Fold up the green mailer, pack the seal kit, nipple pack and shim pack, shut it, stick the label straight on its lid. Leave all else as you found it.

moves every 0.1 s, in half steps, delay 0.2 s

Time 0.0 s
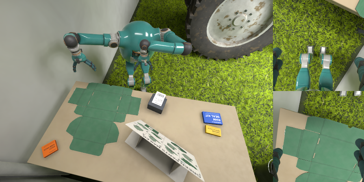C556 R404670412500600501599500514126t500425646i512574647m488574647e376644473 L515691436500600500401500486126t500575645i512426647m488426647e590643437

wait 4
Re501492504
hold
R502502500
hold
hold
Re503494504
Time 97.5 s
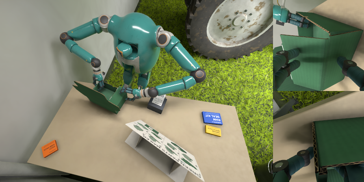C556 R419720404491594466589492455003t500488645i512508646m488509646e367640466 L477700373412545516542588479067t500542646i512458647m488459647e598649378

L494502503494500485500
L491502505494500485500
L492500501493498489500i500501500e474466480
Le487486492
hold
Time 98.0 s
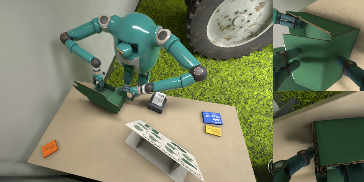C556 R419720404491594466589492455003t500488645i512508646m488509646e367640466 L474700375419557511553580473067t500542646i512458646m488459647e588632368

hold
hold
L491506507490502481500t500498500i500502500m500501500
L483510508481500463500t500494499i500505500m500505500e476550495
L479514505476496456500t500488498i500509499m500509499e450542481
L481514504474496456500t500484497i500513499m500513498
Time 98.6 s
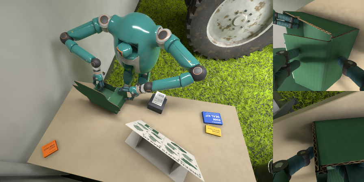C556 R419720404491594466589492455003t500488645i512508646m488509646e367640466 L474701375422562510557576470067t500542646i512458646m488459647e587633368

L486512502478496465500t500491499i500509500m500507499
L492510503483498476500t500495500i500506500m500502500
L496508503487500480500t500498500i500502500
L496510503490500481500
L496512503490500483500t500495500i500504500m500502500
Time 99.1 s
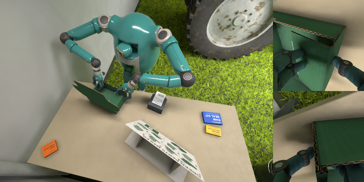C556 R419720405491594466589492455003t500488645i512508646m488509646e367640466 L471705376448585493579546460048t500533644i512466646m488470645e573639363

L496514503488500482500
L497514504489500480500
L498516502490500481500
L500516502490500481500
L502516502489500480500t500495499i500504500m500503500
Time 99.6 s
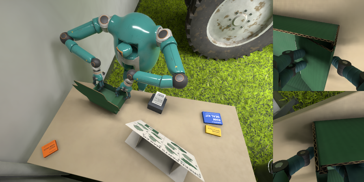C556 R419720405491594466589492455003t500488645i512508646m488509646e367640466 L471707376465592483587525456044t500531645i512469646m488471646e559640360

L504518501489498480500
L504518501489498480500
L504520501489498480500t500496500i500504500m500503500
L504520499489496480500t500496500i500504500
L504518499489494480500t500495500i500505500m500503500
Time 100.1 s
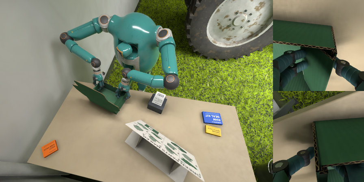C556 R419720405491594466589492455003t500488645i512508646m488509646e367640466 L472711376480594473590507456038t500527644i512471646m488474646e549641359

L502516498489496480500t500494499i500505499m500504499
L502512498492498487500t500494499i500506499m500505499
Lt500494498i500507499m500505499
Lt500493498i500507499m500505499
Lt500492498i500508499m500505499
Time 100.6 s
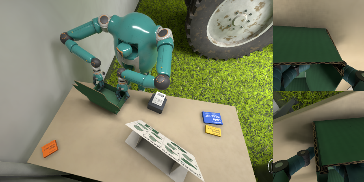C556 R419720404491594466589492455003t500488645i512508646m488509646e367640466 L473715375497593464591488459029t500522644i512475645m488478645e538642360

L504502499507504511500t500492498m500506499
L508500499513510524500t500491498i500509498m500506499
L510500499516514530500t500490497i500510497m500507498e587492496
L510498499516514532500t500490497i500512497m500509498e591492500
L510498499516512532500t500490497i500513497m500510498
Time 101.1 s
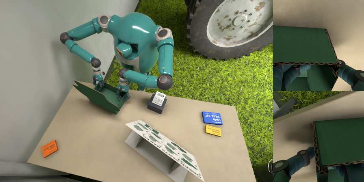C556 R419720404491594466589492455003t500488645i512508646m488509646e367640466 L473715375485594469589500455024t500519644i512477646m488480645e549642360

L510500497516512530500t500489496i500513496m500510497
L510498497516512530500t500489496i500514496m500512496
L508498497514512530500t500489496i500515495m500513495
L508498497514512528500t500489496i500516495m500514495
L508498497513512526500
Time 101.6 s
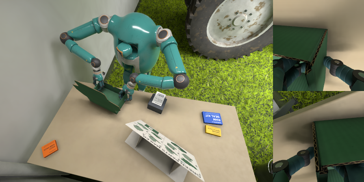C556 R420720404492594466589492455003t500488645i512508646m488509646e367640466 L475715375458590484581528448018t500515643i512479646m488481646e567641362

L506496497508508519500t500488496i500517494m500515495
Li500518493m500517494
L502498498502502502500t500488496i500519492m500518493
hold
Lt500487495i500520491m500519491
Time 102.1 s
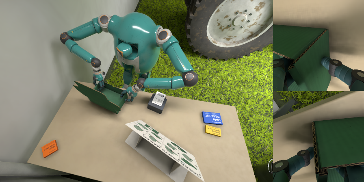C556 R420719404492594466589492455003t500488644i512508646m488509646e367640466 L476714375442582495570546446015t500513642i512480647m488482647e579640365

L500498498500500500500
L496498499492494487500t500486495i500522491m500520491
L492500501484488470500
L490502501481484461500t500488496i500519492m500518492
L490504501481482461500t500493497i500512495m500511495
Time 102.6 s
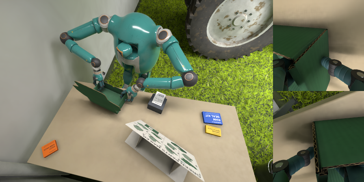C556 R420719404492594466589492455003t500488644i512508646m488509646e367640466 L476714375446584493573542446013t500512642i512481646m488483646e576641364

L492506501479482461500t500490496m500510496
L492508501479484459500t500487494i500511495m500511495e384502493
L490510501479484459500t500484493i500512496m500512496e381500500
L490512501481484461500t500482492i500511496m500511496
L496508499494492485500t500480491i500511497m500511497
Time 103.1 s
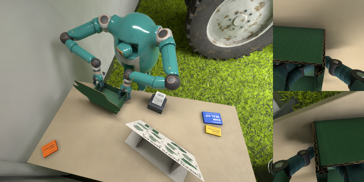C556 R419720405491594466589492455003t500488645i512508646m488509646e367640466 L474715375487594468590498456009t500515644i512488643m488489643e543642360

L500504498506504513500i500508498
L504502499515512526500t500479490i500508498
L504500499516512528500
L504500501516512530500t500480490i500511496m500512495
L504498501516512530500
